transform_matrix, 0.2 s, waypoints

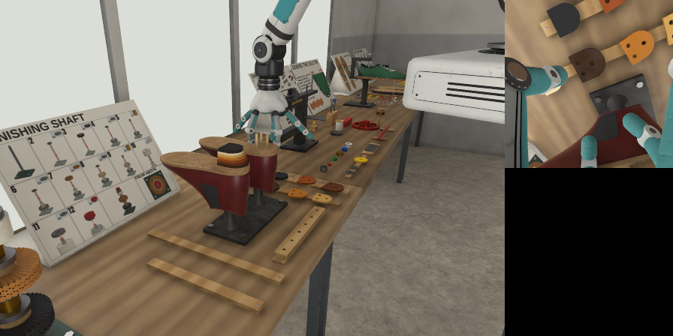R 599 93 155, -1 0 -100, -52 85 0, 76, tips 0 -46 146, 112 -37 130, 27 37 146, -27 37 146, -112 -36 129. Camera -109 771 464, 70 -61 -37, -66 -75 -1
matrix: -0.855 -0.519 -0.006 0.599 -0.519 0.855 0.000 0.093 0.005 0.004 -1.000 0.155; gripper: 0.076; thumb: 0.000 -0.046 0.146; index: 0.112 -0.037 0.130; middle: 0.027 0.037 0.146; ring: -0.027 0.037 0.146; little: -0.112 -0.036 0.129

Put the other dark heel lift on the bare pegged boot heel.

matrix: -0.858 -0.514 -0.001 0.599 -0.514 0.858 0.000 0.092 0.000 0.000 -1.000 0.103; gripper: 0.077; thumb: 0.000 -0.047 0.147; middle: 0.027 0.038 0.146; ring: -0.028 0.037 0.146
